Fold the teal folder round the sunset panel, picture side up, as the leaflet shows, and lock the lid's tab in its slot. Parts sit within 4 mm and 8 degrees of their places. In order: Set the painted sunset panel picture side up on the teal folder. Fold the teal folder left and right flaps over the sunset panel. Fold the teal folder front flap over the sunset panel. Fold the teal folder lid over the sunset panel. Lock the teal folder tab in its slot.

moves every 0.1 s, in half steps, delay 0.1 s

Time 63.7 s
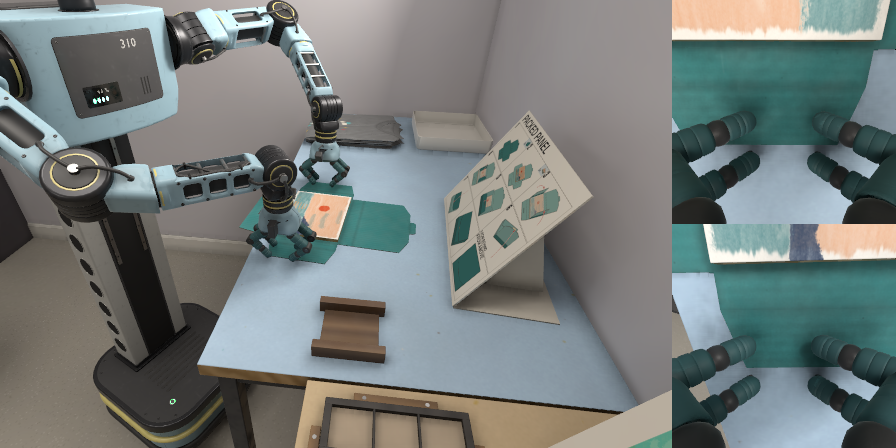C534 R474634416501600509598500479038t519473612i519527612m481527612r481473612e403573381 L494634499498600491402500520038t519527612i519473612m481473611r481527611e460534555

L496504501r500501501
Lm500499501
hold
Rm500501501
R497504502r500499501 L496502498
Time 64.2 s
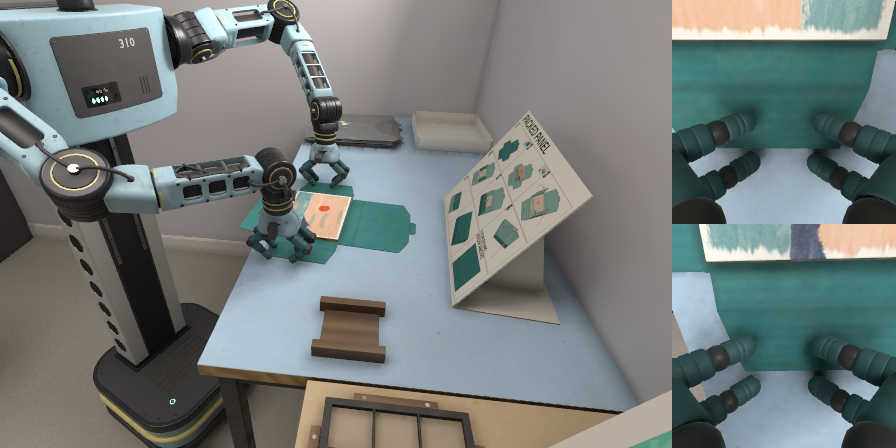C534 R474634416502600508598500479038t519473612i519527612m481527611r481473611e403573381 L494634499498600492402500521038t519527612i519473612m481473611r481526611e461533553

R498502507 L495502494m500498502r500502502
R498502511 L494500489
R500502513 L493500488
hold
Lm500498502r500502502
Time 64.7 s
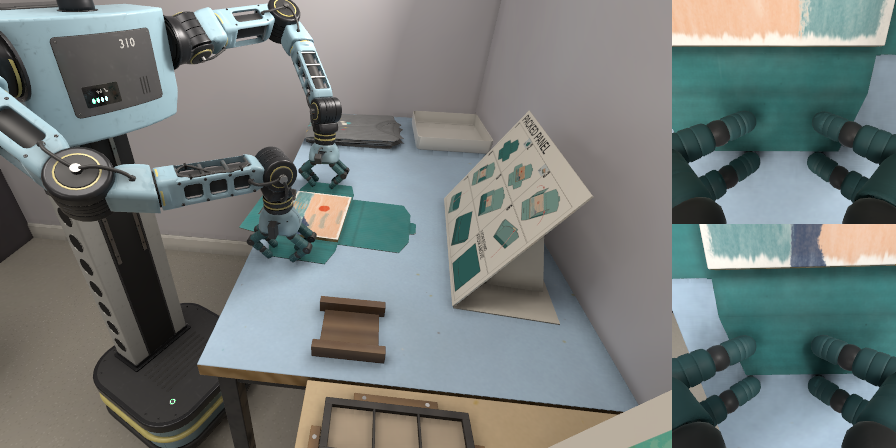C534 R474634417502600508598500479038t519473612i519527612m481527611r481473611e403573382 L494634498498600492402500520038t519527612i519473612m481473611r481527611e462532553

R499500508r500498501 L495498494
R499494508 L495494494r500503502
R499488508 L496488491m500498502
R499482508m500502501 L496482491
R498478511m500502501r500499501 L494476489
